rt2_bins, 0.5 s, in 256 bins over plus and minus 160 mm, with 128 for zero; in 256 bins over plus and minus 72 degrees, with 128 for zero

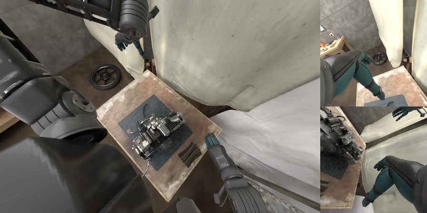R 413 -94 334, 52 8 -85, 7 99 13, 96, tips 15 -12 123, 21 106 124, 4 106 125, -13 107 122. L 330 466 526, 16 5 -99, 31 -95 0, 96, tips 15 12 123, 21 -106 124, 4 -106 125, -13 -107 122. Base. Camera 192 47 889, 21 31 -93, 83 -56 0

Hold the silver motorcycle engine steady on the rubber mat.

0 94 117 107 124 149 124 0 128 128 128 128 128 128 128 128 128 128 128 128 128 128 128 128 128 128 0 128 128 128 128 128 128 128 128 128 128 128 128 128 128 128
